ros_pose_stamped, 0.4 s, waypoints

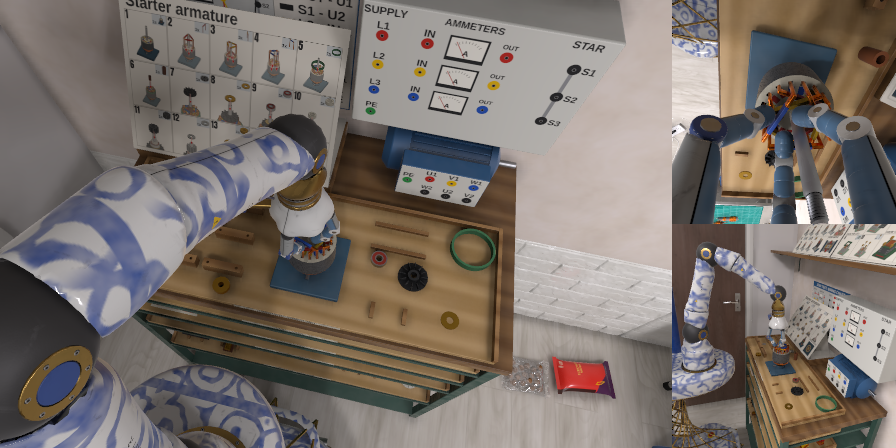R 438 -61 154, 7 -1 -100, 95 -31 7, 18, tips 0 -18 147, 14 8 146, -14 8 146. Base. Camera 120 -158 797, 48 7 -87, 22 -97 4
pose: {position: {x: 0.4376, y: -0.0609, z: 0.1542}, orientation: {x: 0.807, y: 0.589, z: 0.025, w: 0.026}}
gripper: {position: 0.0179}
thumb: {thumb_x: 0.0000, thumb_y: -0.0179, thumb_z: 0.1469}
index: {index_x: 0.0144, index_y: 0.0084, index_z: 0.1465}
middle: {middle_x: -0.0141, middle_y: 0.0083, middle_z: 0.1462}
base: {forward: 0.0000, left: 0.0000, turn_left: 0.000}

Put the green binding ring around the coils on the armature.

pose: {position: {x: 0.4514, y: -0.0811, z: 0.1818}, orientation: {x: 0.807, y: 0.589, z: 0.025, w: 0.026}}
gripper: {position: 0.0601}
thumb: {thumb_x: 0.0000, thumb_y: -0.0402, thumb_z: 0.1465}
index: {index_x: 0.0344, index_y: 0.0197, index_z: 0.1464}
middle: {middle_x: -0.0347, middle_y: 0.0198, middle_z: 0.1461}
